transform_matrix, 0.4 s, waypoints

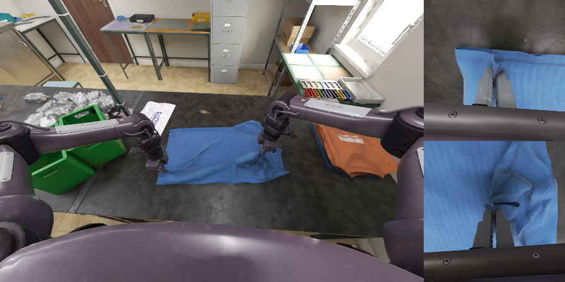R 512 -220 88, -7 0 -100, -100 1 7, 4. L 401 268 43, -14 -1 -99, 99 0 -14, 4. Base. Head 4 54. Camera 130 6 689, 58 4 -81, 7 -100 0
right matrix: -0.008 -0.997 -0.073 0.512 -1.000 0.008 0.002 -0.220 -0.001 0.073 -0.997 0.088; gripper: 0.004
left matrix: 0.002 0.991 -0.137 0.401 1.000 -0.002 -0.006 0.268 -0.006 -0.137 -0.991 0.043; gripper: 0.004
base: 0.000 0.000 0.000
head: 0.070 0.941

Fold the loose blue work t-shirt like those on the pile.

right matrix: -0.010 -0.996 -0.092 0.472 -1.000 0.009 0.004 -0.232 -0.003 0.092 -0.996 0.108; gripper: 0.006
left matrix: 0.002 0.994 -0.111 0.395 1.000 -0.002 -0.004 0.267 -0.004 -0.111 -0.994 0.049; gripper: 0.000
head: 0.068 0.928
